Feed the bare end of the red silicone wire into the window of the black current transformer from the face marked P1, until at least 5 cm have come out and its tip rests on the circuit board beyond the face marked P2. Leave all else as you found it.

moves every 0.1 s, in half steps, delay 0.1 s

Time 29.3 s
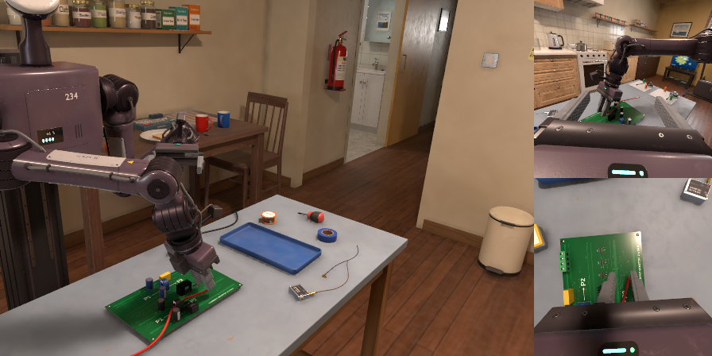C520 R472638455525592531578500437024e381564435 L447588500512507401401499488110e387630589

R466414463515500487500
R465420462514500488500e448474457
R467428467512500490500
R475444474509500492500
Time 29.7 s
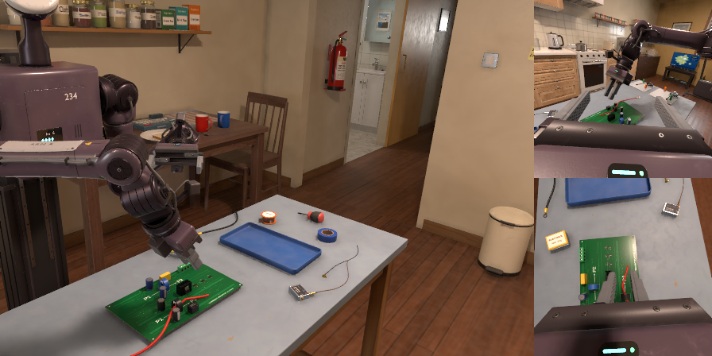C520 R466620447533585541578500437024e368559424 L447588499512507401401499488110e387630589

R483464483507498496500
R491480492e497486497
R497494500502500499500e499490498 Le504500499
hold
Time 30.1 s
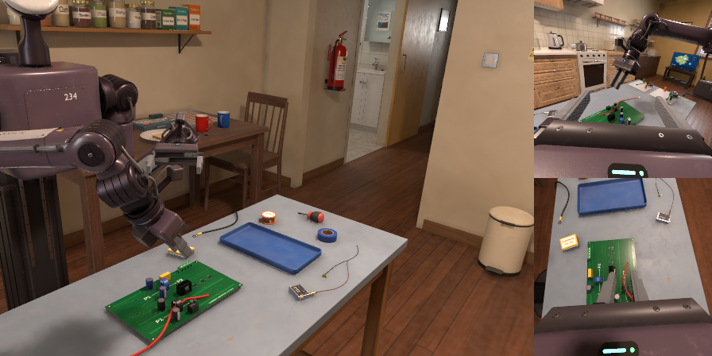C520 R462611443536581545578500438024e363556420 L447588499512507401401499488110e388631589

hold
R496500501
hold
hold
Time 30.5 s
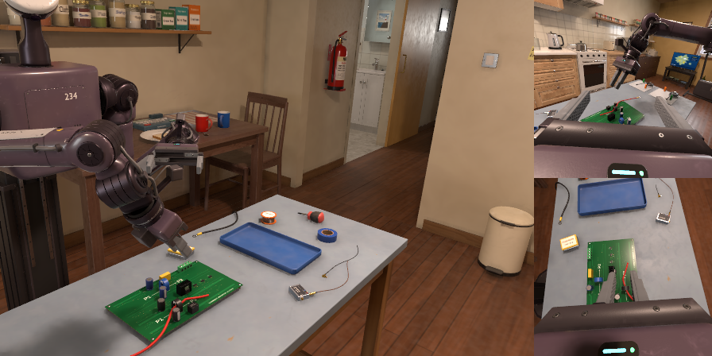C520 R462611443537581546578500437024e362556420 L447588499512507401401499488110e387630589

R498496501
hold
R498498501
hold
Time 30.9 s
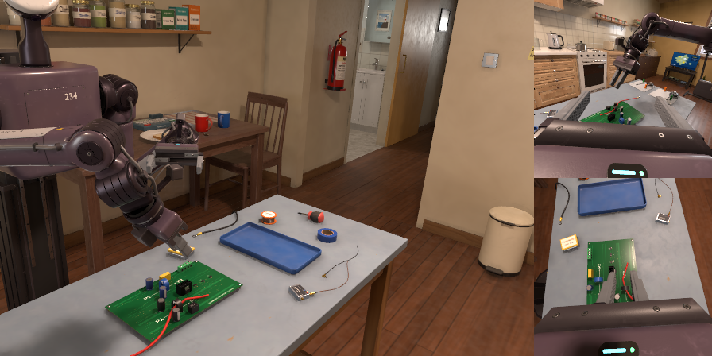C520 R462611443537581546578500437024e362556420 L447588499512507401401499488110e387630589

hold
hold
hold
hold
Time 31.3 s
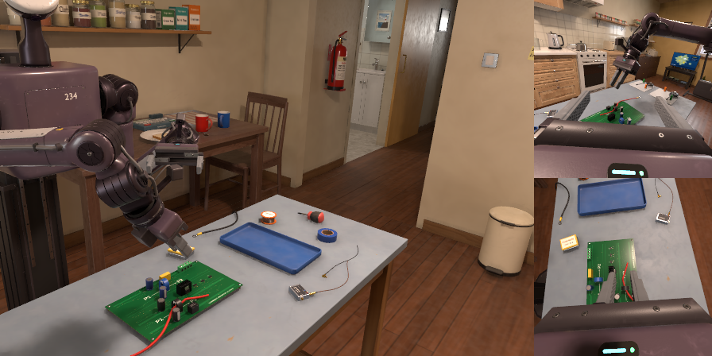C520 R462611443537581546578500437024e362556420 L447588499512507401401499488110e387630589

hold
hold
hold
hold
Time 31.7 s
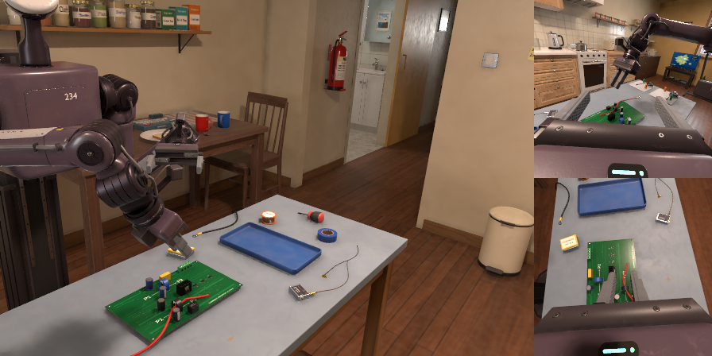C520 R462611443537581546578500437024e362556420 L447588499512507401401499488110e387630589

done
